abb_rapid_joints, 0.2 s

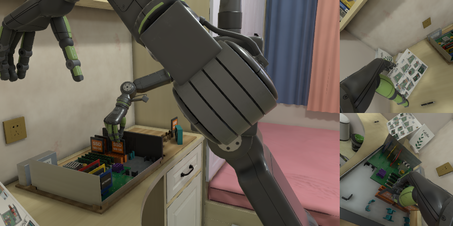R joints 73 55 -93 83 119 -50 -67, 492 -234 112, 1 3 -100, 21 98 3, 2, tips 15 37 124, 24 54 125, 7 55 125, -10 43 56, -22 42 51. L joints 89 104 -41 120 104 -96 21, 284 429 473, 0 -2 -100, -100 0 0, 96, tips 15 12 123, 21 -106 124, 4 -106 125, -13 -107 122, -28 -104 102. Torso joints 458. Base. Camera -54 852 531, 27 -93 -25, -96 -28 -1
T_ROB_R: MoveAbsJ [73.3,54.7,-93.4,82.9,119.4,-50.3,-66.9], vmax, fine, tool0;
T_ROB_R: g_MoveTo 2.4;
T_ROB_R: Set_thumb [14.5,37.0,124.0];
T_ROB_R: Set_index [24.0,54.0,125.4];
T_ROB_R: Set_middle [6.6,54.9,125.1];
T_ROB_R: Set_ring [-10.0,42.7,55.7];
T_ROB_R: Set_little [-22.0,41.8,50.7];
T_ROB_L: MoveAbsJ [89.0,103.9,-40.7,120.0,104.0,-95.7,21.3], vmax, fine, tool0;
T_ROB_L: g_MoveTo 96.0;
T_ROB_L: Set_thumb [15.1,12.0,123.1];
T_ROB_L: Set_index [21.1,-105.7,124.2];
T_ROB_L: Set_middle [4.0,-106.2,125.3];
T_ROB_L: Set_ring [-12.5,-106.9,121.5];
T_ROB_L: Set_little [-28.1,-104.4,102.2];
Set_torso [457.9];
Set_base [0.0,0.0,0.0];

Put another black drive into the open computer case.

T_ROB_R: g_MoveTo 6.3;
T_ROB_R: Set_thumb [14.5,34.0,124.0];
T_ROB_R: Set_index [24.0,56.9,125.4];
T_ROB_R: Set_middle [7.6,57.9,125.1];
T_ROB_R: Set_ring [-10.1,43.0,55.6];
T_ROB_R: Set_little [-21.4,41.4,50.9];
Set_base [0.1,0.0,0.0];
